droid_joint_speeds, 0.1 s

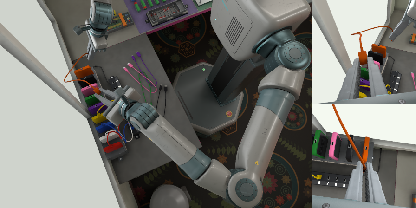R joints 90 43 -93 114 64 -80 75, 657 -206 258, 42 -1 -91, -3 -100 0, 7. L joints 88 44 -86 111 81 -38 10, 671 29 374, 40 -72 -56, -87 -48 0, 16. Torso joints 801. Base. Camera 609 388 1226, -12 -27 -96, -91 42 0

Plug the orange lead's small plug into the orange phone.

[-0.03, -0.12, -0.01, -0.39, 0.03, 0.10, -0.27, 1.00, -0.01, -0.01, -0.06, -0.09, 0.06, 0.08, -0.12, 1.00, 0.000, 0.000, 0.000, 0.00]
